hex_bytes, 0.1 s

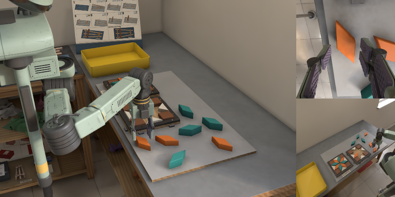R -36 817 1162, 0 100 0, 95 0 32, 52. Base. Camera 886, -1 49 87, 100 1 0

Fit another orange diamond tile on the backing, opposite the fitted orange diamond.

801803838800800800908800800800
